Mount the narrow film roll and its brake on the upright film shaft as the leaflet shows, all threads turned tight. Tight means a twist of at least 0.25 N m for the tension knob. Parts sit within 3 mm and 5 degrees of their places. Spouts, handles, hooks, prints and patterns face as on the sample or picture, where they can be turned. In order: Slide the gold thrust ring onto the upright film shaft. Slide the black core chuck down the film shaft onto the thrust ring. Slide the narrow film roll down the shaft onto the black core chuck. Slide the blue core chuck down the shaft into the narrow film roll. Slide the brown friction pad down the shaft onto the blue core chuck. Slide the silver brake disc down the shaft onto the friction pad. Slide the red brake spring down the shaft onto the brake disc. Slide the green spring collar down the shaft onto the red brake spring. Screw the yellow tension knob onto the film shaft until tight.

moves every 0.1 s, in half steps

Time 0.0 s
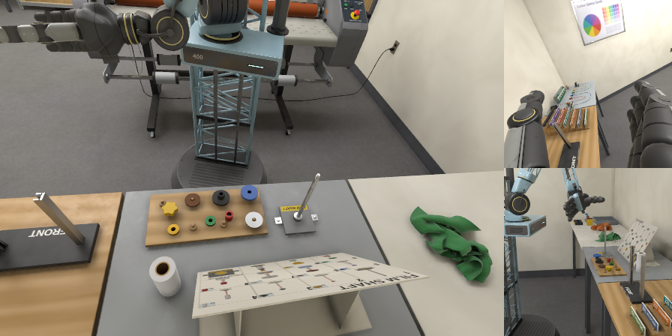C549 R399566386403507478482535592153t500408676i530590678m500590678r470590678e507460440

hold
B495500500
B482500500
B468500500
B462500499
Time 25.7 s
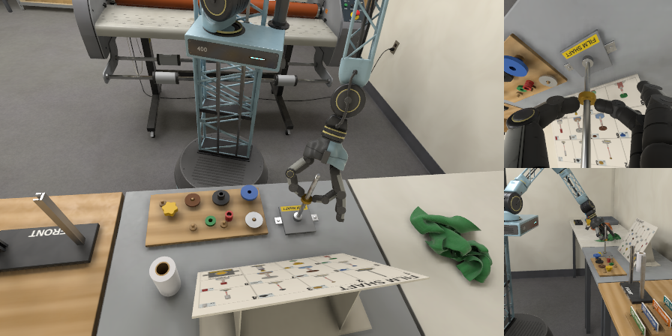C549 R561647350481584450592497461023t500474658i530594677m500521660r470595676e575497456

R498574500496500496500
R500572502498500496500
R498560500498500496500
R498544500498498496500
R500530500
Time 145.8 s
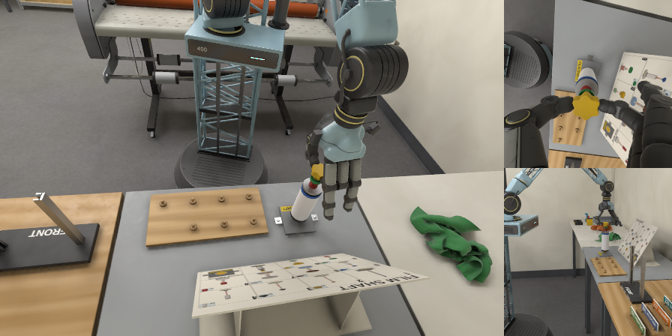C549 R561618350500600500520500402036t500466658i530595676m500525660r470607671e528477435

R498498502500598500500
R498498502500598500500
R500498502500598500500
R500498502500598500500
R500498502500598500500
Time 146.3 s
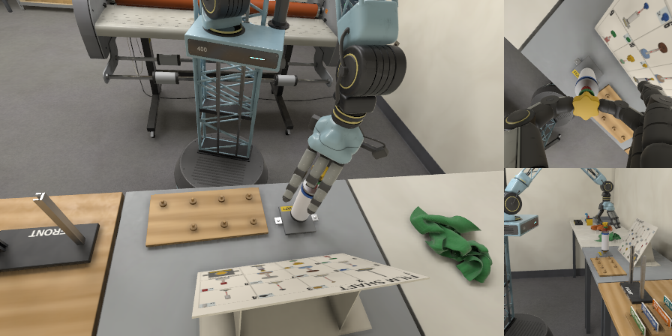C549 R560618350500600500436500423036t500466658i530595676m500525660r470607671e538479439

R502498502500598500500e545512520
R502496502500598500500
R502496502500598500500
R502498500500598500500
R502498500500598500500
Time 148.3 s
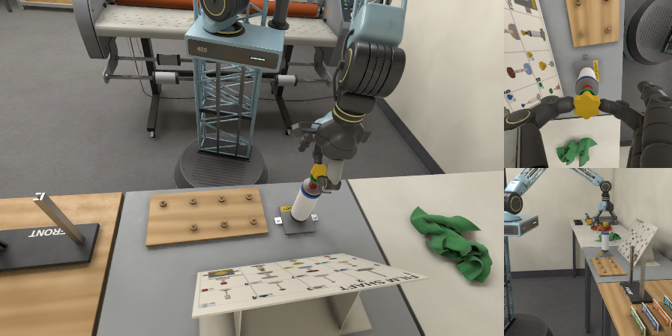C549 R561618351500600500501500600038t500466659i530595676m500527661r470607671e569493452

Rt500499500
Rt500498500
Rt500497500m500500499
R500502500500472500500t500494502i500505497m500505499r500503498
R498502500500436500500t500493506i500517491m500509503r500508494
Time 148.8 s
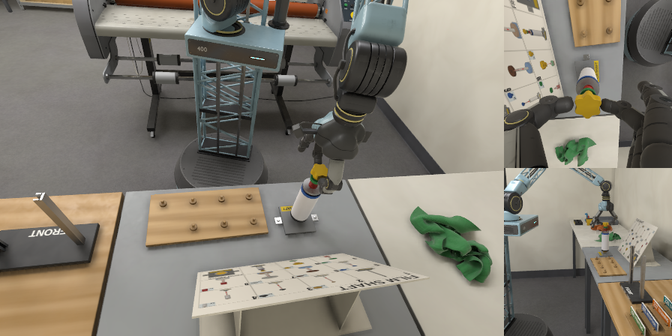C549 R561618351500600500494500600044t500463659i530596676m500530661r470608670e569493452

R496502500500412500500t500496504i500520488m500509503r500511492
R496502500500404500500t500500501i500516490m500504503r500508494
R500500500500402500500i500512491
R500500500500400500500i500510492m500499500r500505496
R498498500500402500500i500508493r500505496e462480487
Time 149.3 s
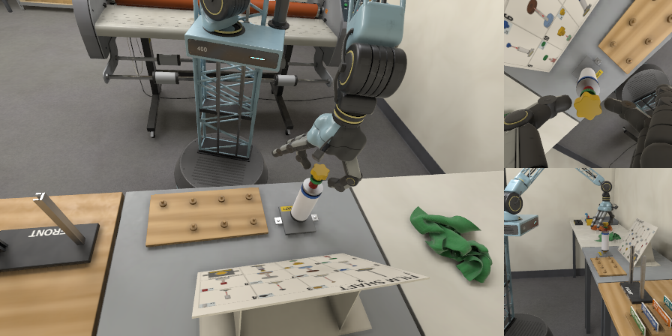C549 R561618351500600500421500561054t500461662i530619661m500538664r470617663e558486447

R498500500500402500500r500505496
R500500500500402500500r500505495
R500500498500402500500r500504496
R498498498500402498500r500504496
R500498500500402498500r500503497
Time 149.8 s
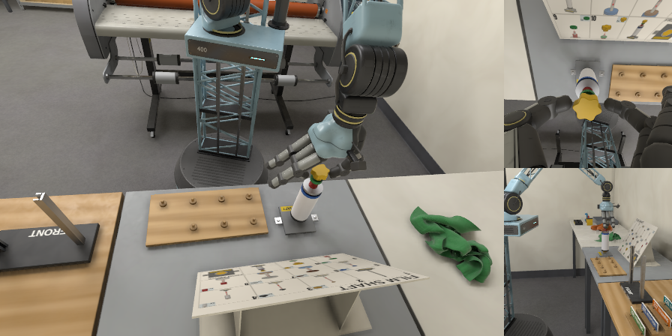C549 R560618350500600500403500476053t500461661i530624657m500537664r470620661e548482443

R500498500500402500500
R500500500500402500500
R500500500500402500500r500503497e465492485
R500500500500404500500r500503497
R502498500500404500500r500503497
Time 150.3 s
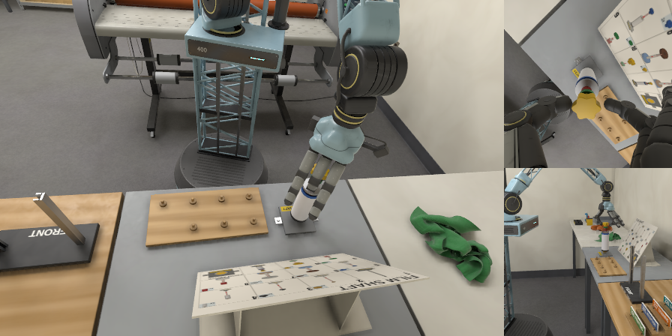C549 R561618350500600500457499410053t500461661i530624657m500537664r470618663e538479439

R500498500502402500500r500507494
R498500500502402500500
R500500502502402498500
R502500502500402498500r500503497
R500498500500402500500
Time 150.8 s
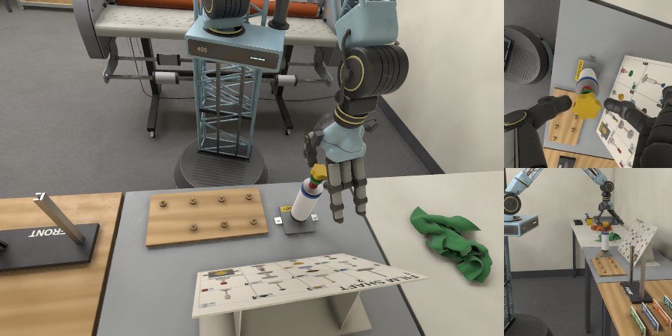C549 R561618350500600500544500410053t500461661i530624657m500537664r470624657e527477435

R498500500500402500500
R500500500500402500500e467500485
R500500502500404498500
R500498502500404500500
R498498500500402500500
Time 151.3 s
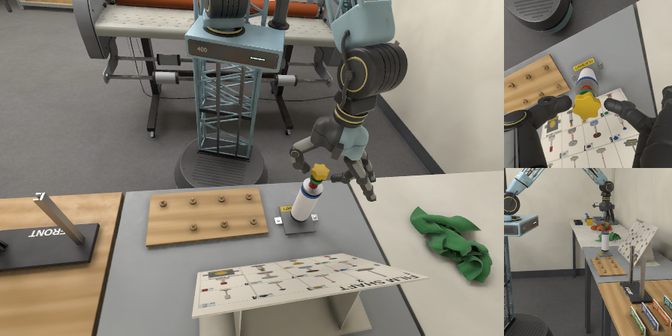C549 R561618350500600500597500477053t500461661i530624657m500537664r470625657e518477431

R500500500502402500500
R500500502502402500500
R498500502500402500500
R498500502500402498500
R498500500500402498500
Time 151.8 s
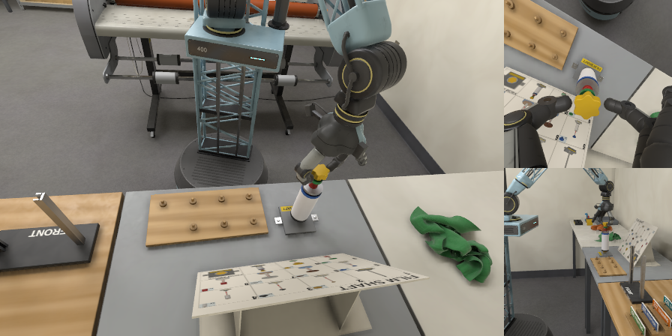C549 R561618351500600500578500562053t500461661i530624657m500537664r470625657e507479426

R498500500500402500500e467508483
R500500502500402500500
R500500502500402500500
R498500500500422500500
R498500498500458500500
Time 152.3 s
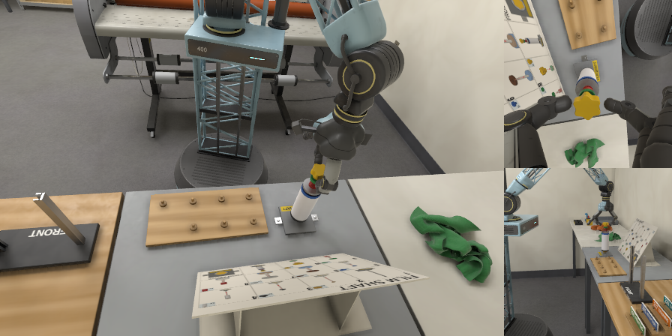C549 R560618351500600500505500600053t500461661i530624657m500537664r470625657e498481421

hold
hold
hold
Rt500503496m500497496
Rt500507496m500493496
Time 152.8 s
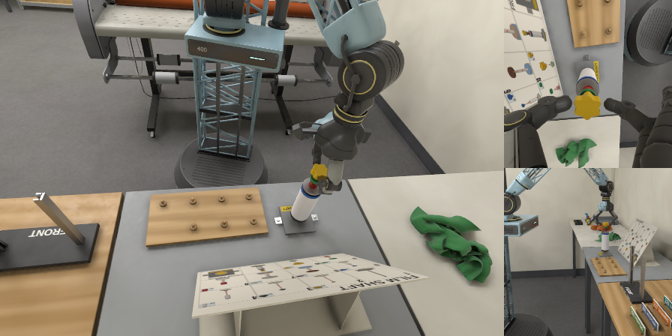C549 R561618351500600500500500600052t500462661i530624657m500537663r470625657e497482421

Rt500509497m500490497
Rt500509499m500489499
Rt500507500m500490500
Rt500495502m500499499
Rt500497501i500497503m500495497r500496503
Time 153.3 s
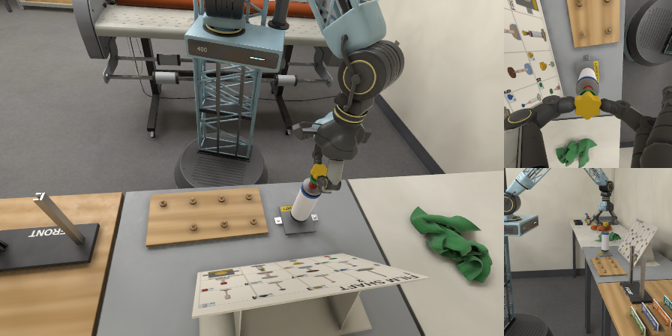C549 R561618351500600500500500600038t500468659i530624657m500528661r470625657e497482421

Rt500500499i500493506m500492495r500493506
R500500500500518500500t500503499i500493506m500490495r500493506
R500498500500556500500t500505498i500492506m500487496r500492506
R502498498500586500500t500506497i500492506r500492506
R502498498500598500500i500492506r500492506
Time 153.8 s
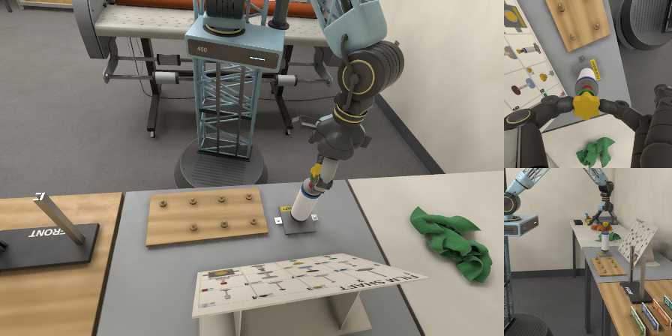C549 R561618351500600500533500594036t500466659i530615665m500526660r470614665e501480423

R500498496500600500500i500492505r500492505
R500498496500600500500t500506497i500492505r500492505
R500498496500600500500i500492505r500492505
R498498498500600500500i500492505r500492505
R498498498500600500500i500492504r500492504e545492522
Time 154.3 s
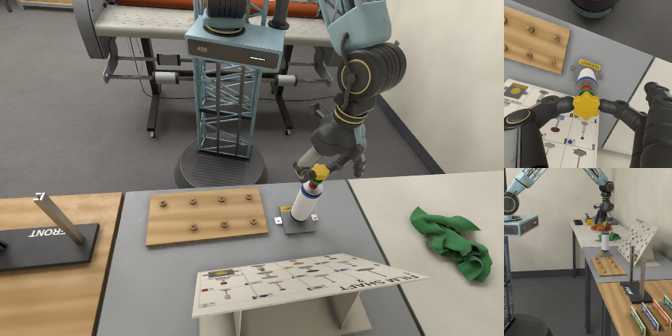C549 R561618351500600500594500533036t500467658i530603673m500526660r470603673e511478427

R498498498500600502500
R498498498500600502500
R498498498500598502500i500496501r500497501
R498498498500598500500
R498498500500598500500
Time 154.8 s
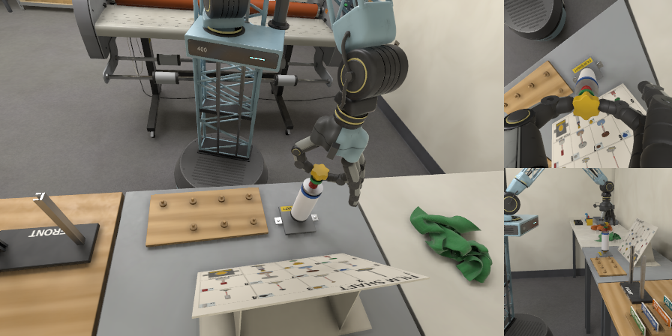C549 R561619350500600500585500447036t500466658i530595676m500526660r470596676e521477432

R496498500500598500500
R496498500500598502500
R496498500500600502500
R498498502500602500500
R498498502500602500500
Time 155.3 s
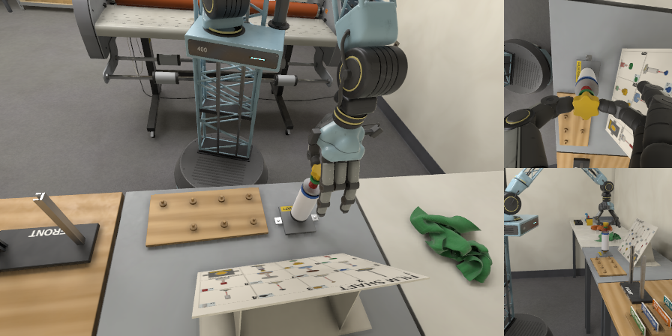C549 R561619350500600500511500401036t500466658i530594676m500526660r470595676e531478436

R498498502500600500500
R498498502500598500500e545508520
R498498502500598500500
R500498502502598500500
R500498502502598500500
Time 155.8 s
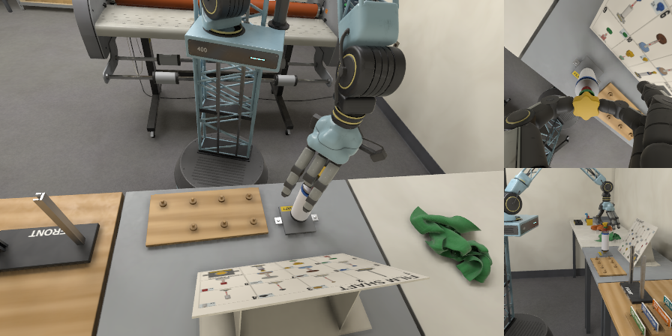C549 R560619350500600500429500430036t500466659i530594676m500526660r470595676e541480441

R502498502500598500500
R502498502500598502500
R502498502500598500500
R502498500500598500500
R502498500500598500500
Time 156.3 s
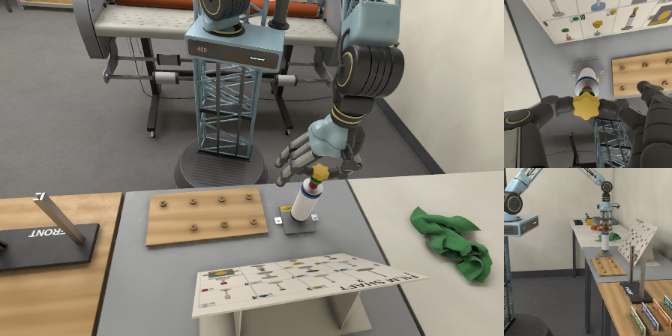C549 R560619351500600500401500512036t500466659i530594676m500526660r470595676e552483445

R504498500500598500500e549522518
R504498500500598500500
R504498500500598500500
R504498498500598500500
R502498498500598500500
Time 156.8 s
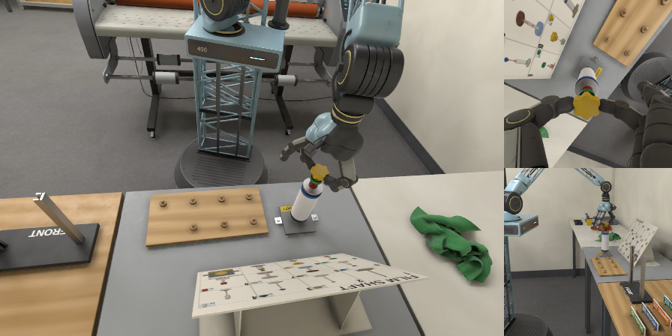C549 R560619351500600500447500585036t500467658i530594676m500526660r470595676e563489449

R502498498500596502500
R502498498500582502500m500488495
R502498496500548500500
hold
hold
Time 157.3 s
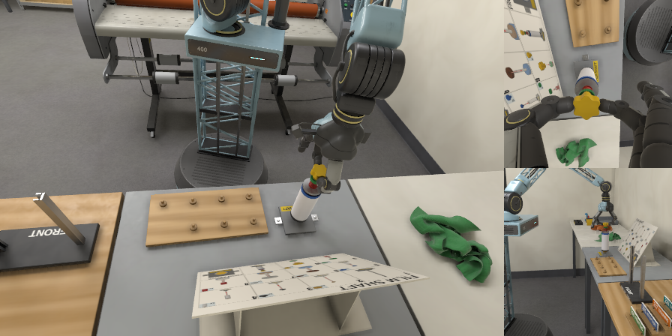C549 R561619351500600500501500600036t500467658i530594676m500526660r470595676e570494452

R500496496t500505498m500489495
Rt500502499m500495498
R500494496t500499500m500499500
Rm500501500
Rt500499500
R500500500500494500500t500498500
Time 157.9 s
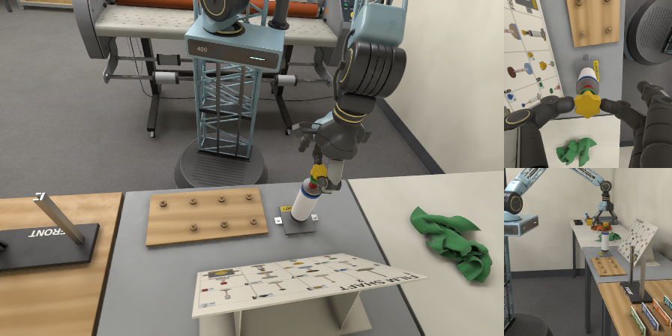C549 R561618351500600500500500600040t500466658i530594676m500529662r470595676e569493452

R498502500500460500500t500497500i500504498m500501499r500504498e490494496
R498504500500424500500t500495502i500509496m500506499r500508496
R496504498500406500500t500493506i500519490m500510503r500516491
R498502498500402500500t500496504i500517490r500516490
R498500500500402500500t500499501i500516490m500504503r500516490
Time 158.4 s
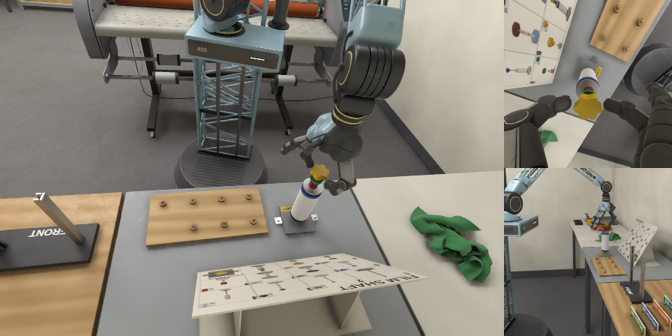C549 R560619350500600500442500581055t500460662i530610668m500537663r470609669e563489449

R500498500500402500500i500512491m500500501r500512492
R500498500500402500500i500510492r500509493
R498498500500402500500r500506495
R498500500500404500500i500504497r500505496
R500500500500402498500
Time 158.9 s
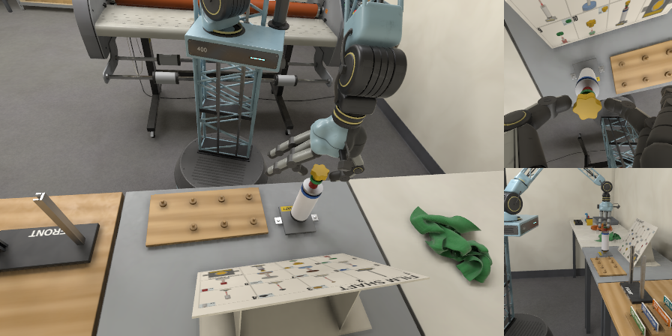C549 R560619350499600500400499506054t500461662i530624657m500538664r470624658e551483445

R500500500500400498500e461484483
R498500500500400500500
R500498500500398500500
R502498500500398500500
R500498498500398500500
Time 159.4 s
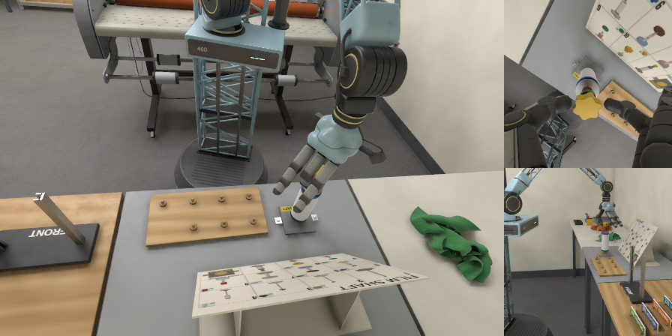C549 R560619350500600500435499424054t500461662i530625657m500538664r470625657e541479440

R500500500502400500500
R500500500502400498500
R500500500500398498500
R500498500500398500500
R502500502500398500500
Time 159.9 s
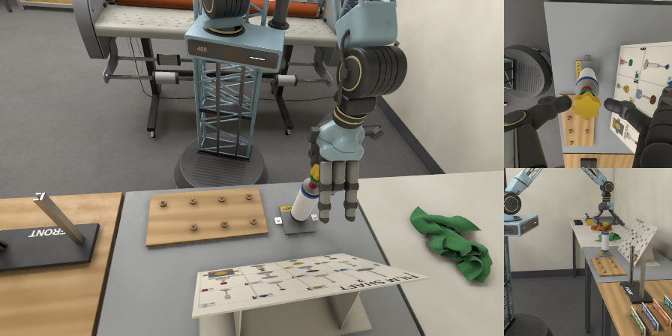C549 R561619350500600500522500402054t500461662i530625657m500538664r470625657e530478435

R500500500500400500500e465498485
R498500500500400500500
R500498502502398500500
R502500502502398500500
R500500500500398498500
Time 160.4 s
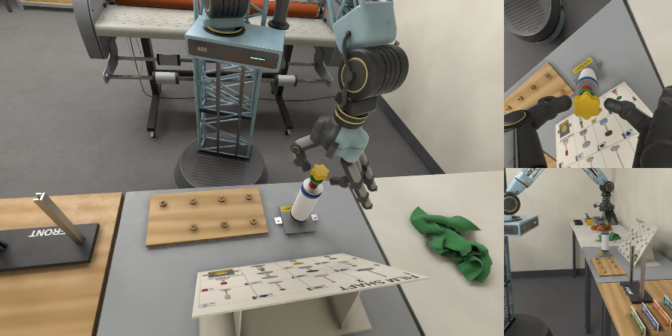C549 R561619350499600500591500458054t500461662i530625657m500538664r470625657e520477431

R498500502500398498500
R498498502500400500500
R500500502500400500500
R500500502500398500500e465506483
R498500500502398500500
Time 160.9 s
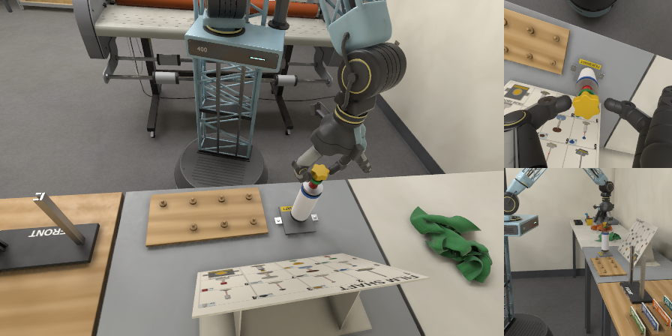C549 R561619351500600500588500548054t500461661i530625657m500538664r470625657e510478427

R498500500502398500500
R498500500500400498500
R498500502500400498500
R498500502500400500500
R500500500500400500500
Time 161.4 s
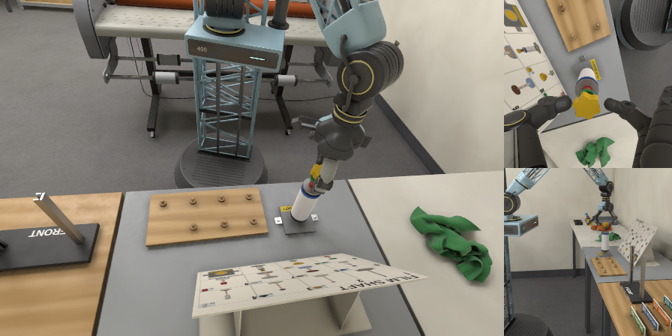C549 R561619351500600500515500599054t500461661i530625657m500538664r470625657e499481421

R500500498500402500500e465514483
R498500500500404500500
R498500500500408500500
R500500500500434498500
R500500500502462498500
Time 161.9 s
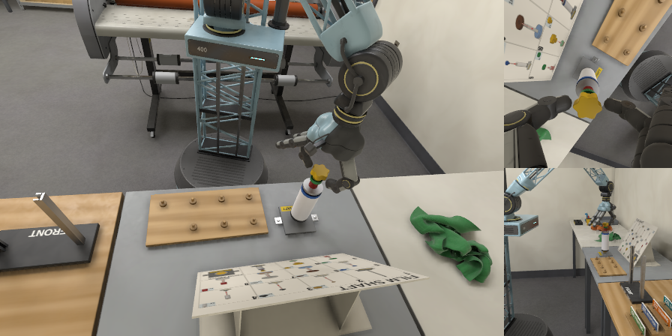C549 R560618350500600500439500579054t500461661i530625657m500537664r470625657e490485417

R500500502500476500500
R500500500500478500500e471518485
R500500502500478500500e449534472
R498502500502478500500e433550462
R500502500500478500500e431560458
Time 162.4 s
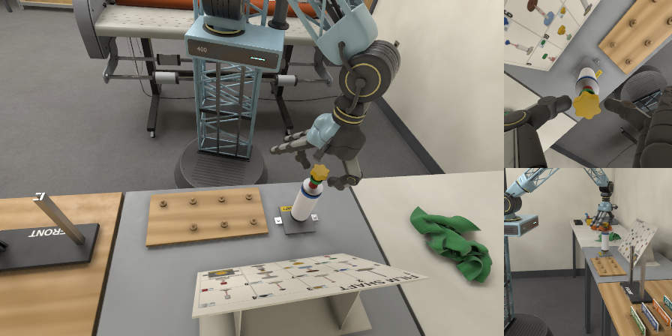C549 R560619351500600500424500565054t500461661i530625657m500537664r470625657e480492411

R500500500500478500500e426570457
R500500500500478500500e424584455
R498500498500480498500e430588456
R500500498500488498500e455560474
hold
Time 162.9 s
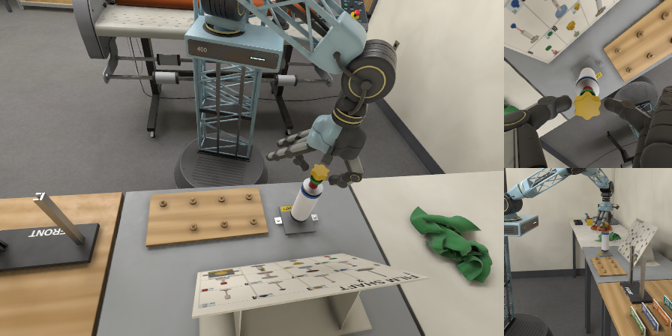C549 R560618350500600500414500550054t500461661i530625657m500537664r470625657e463511401

hold
hold
Rt500502498m500498497
Rt500505496m500494496
Rt500508497m500491497
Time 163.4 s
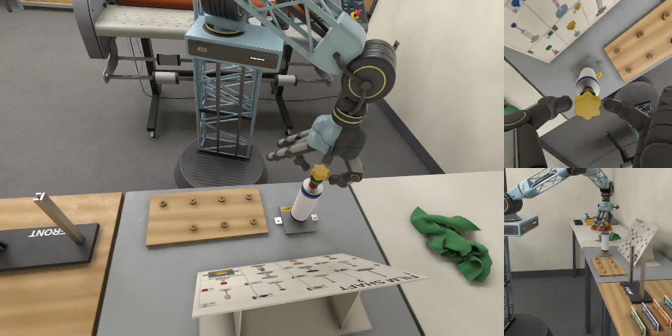C549 R560618350500600500414500550050t500462660i530625657m500535662r470625657e463511401

Rt500510498m500489498
Rt500508499m500490499
Rt500494502m500499499
Rt500497501i500499501m500494497r500498501
Rt500502500i500495504m500489495r500495505
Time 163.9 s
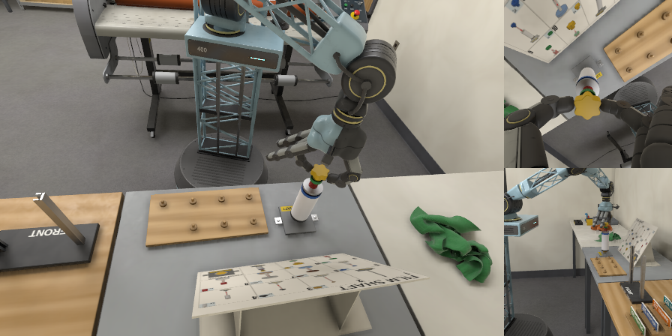C549 R560618350500600500414500550040t500465659i530624657m500528660r470624658e463511401

R500500500500508500500t500507498i500491508m500485493r500492506
R502498500500540500500r500492506
R502498500500574500500t500509495i500492506m500483494r500492506
R502498500500592502500i500492506r500492505e526466513
R502498500500594502500i500492506r500492505
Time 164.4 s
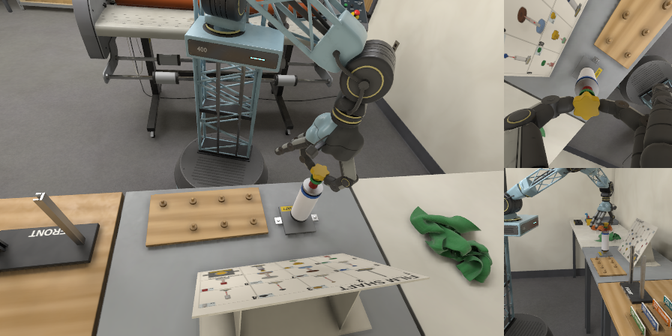C549 R560619351500600500443500582036t500467659i530613667m500526660r470613666e467506403

R502498498500594500500i500492505r500492505
R502498500500594500500i500496502r500492505
R502498498500594500500r500492505e531468519
R502498498498594500500i500496502r500492504
R502498498498596502500i500494503r500491504
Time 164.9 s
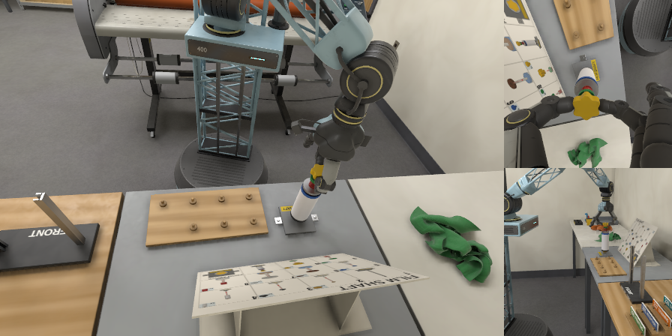C549 R561619351500600500524500597035t500467658i530606671m500525660r470601673e475497408

R500498498500596502500
R500498498500596500500i500495503m500484493e533472517
R500498498500596500500i500495502
R498498498500596500500
R498498498500596502500
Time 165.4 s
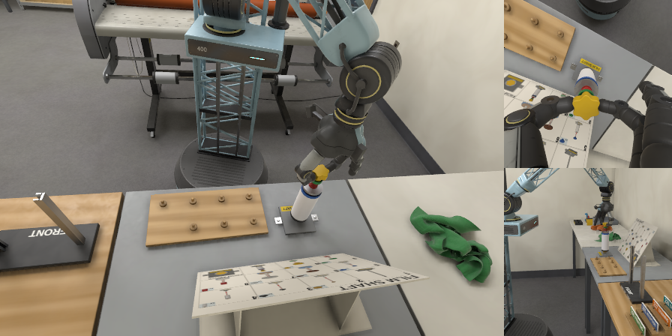C549 R561619351500600501590499545036t500467658i530597676m500525660r470595676e484490413

R498498498498598502500i500498501
R498498498498598502500
R498498500500598500500e533480521
R496498500500598500500
R496498500500600500500
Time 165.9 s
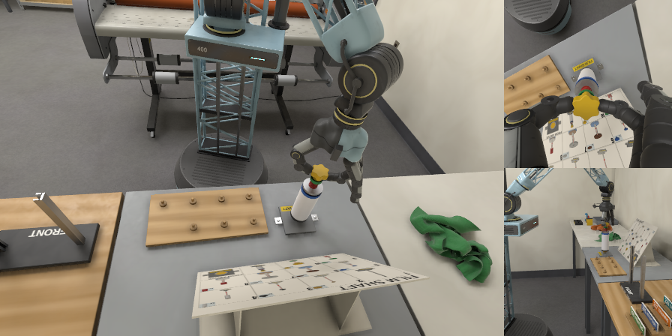C549 R561619350501600500591499459035t500467658i530595676m500525660r470595676e494484418

R496498500500602502500
R496498500500602502500
R498498502500600500500
R498498502500600500500e535488519
R498498502500600500500
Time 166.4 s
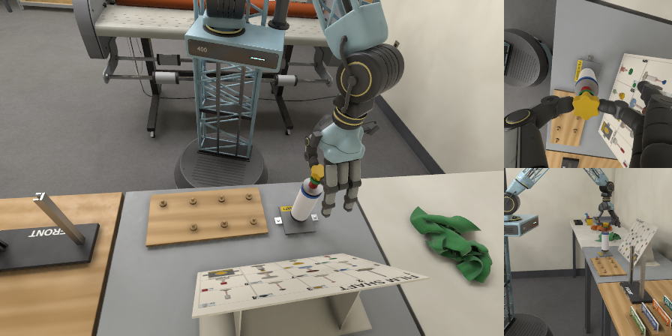C549 R561619350500600500523500403035t500467658i530595676m500525660r470595676e505480424

R498498502500600500500
R498498502500600500500
R498498502502602500500
R500498504502602500500
R500498504500600502500
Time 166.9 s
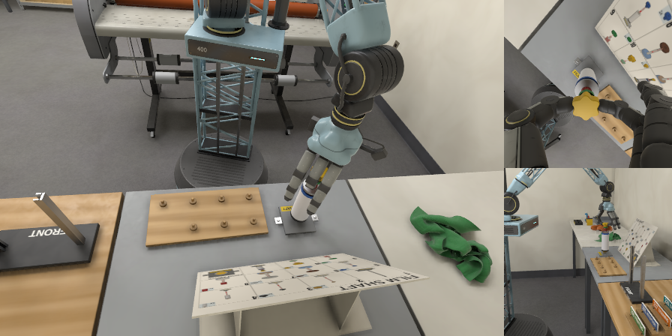C549 R560619350501600500436500423036t500467658i530595676m500525660r470595676e515478429

R500496502500600502500e537496517
R502496502500600500500
R502498502500600500500
R502498502500600500500
R504498502500602500500
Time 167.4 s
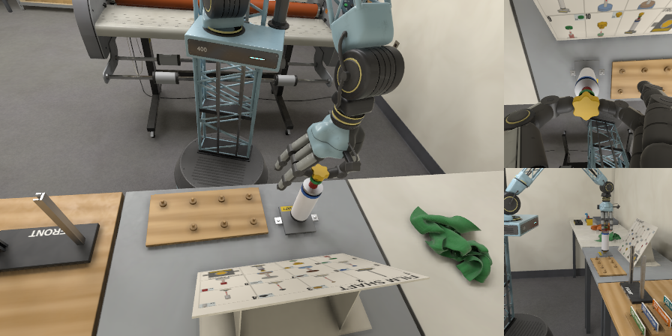C549 R560619350500600500400500503036t500467658i530595676m500525660r470595676e525477433

R502496500500602500500
R504498500500602500500
R504498500500602500500
R504496498500600500500
R502498498500572502500e526504511
